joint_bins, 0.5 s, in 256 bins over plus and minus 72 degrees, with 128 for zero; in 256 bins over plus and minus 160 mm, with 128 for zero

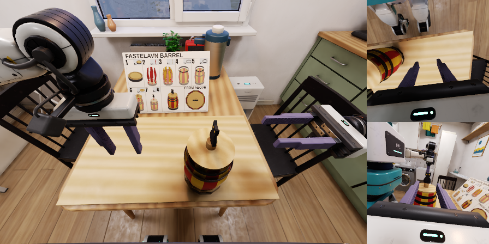R joints 61 87 -82 105 -1 74 -111, 349 -218 277, -3 100 0, 100 3 1, 58. L joints 93 44 -76 126 -79 101 -95, 337 154 216, 0 0 -100, -3 100 0, 60. Torso joints 322. Base. Head 0 49. Camera 148 0 538, 66 0 -75, 0 -100 0

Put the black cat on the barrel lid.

done
